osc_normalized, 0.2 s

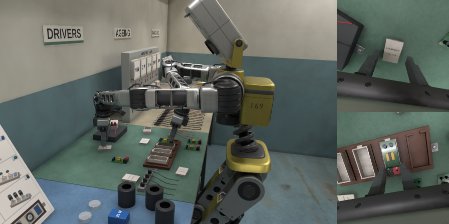R 271 -36 74, 28 0 -96, 0 -100 0, 30. L 576 28 43, 0 0 -100, -33 94 0, 58. Base. Camera 61 1097 545, 19 -94 -29, -98 -21 4

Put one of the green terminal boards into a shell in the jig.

[-0.003, 0.001, -0.001, 0.000, 0.000, 0.000, 0.56, -0.001, 0.000, -0.007, 0.000, 0.000, 0.000, -0.05, 0.000, 0.000, 0.000]
